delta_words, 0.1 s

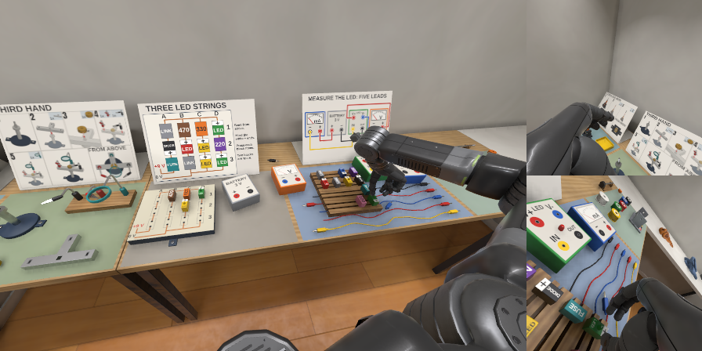R 411 482 442, 2 99 -16, 99 0 15, 24, tips 15 27 124, 24 67 125, 6 66 125, -10 40 66, -21 39 60. L -509 118 129, -13 60 79, 93 35 -11, 96, tips 15 12 123, 21 -106 124, 4 -106 125, -13 -107 122, -28 -104 102. Base. Head -25 40. Camera 559, 2 69 73, 100 -3 0

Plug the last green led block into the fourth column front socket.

R left 2 down 20 tipaway 0 open 1t500500500m501501499r500500499l500500500 L right 0 tipaway 0 B500500500 E501500
